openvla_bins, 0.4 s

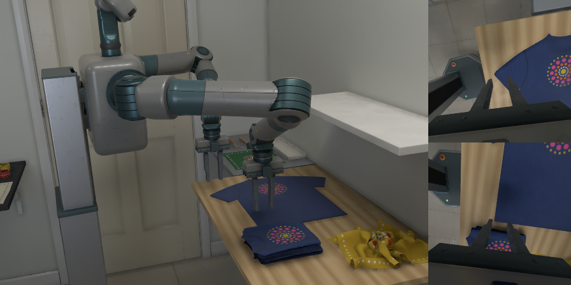R 169 216 1549, 5 95 30, 96 -13 23, 41. L 0 140 1817, 5 95 30, 96 -12 23, 40. Base. Camera 764, -5 -95 -30

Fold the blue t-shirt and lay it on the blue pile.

141 134 132 128 128 128 83 154 123 149 128 128 128 80 128 128 128
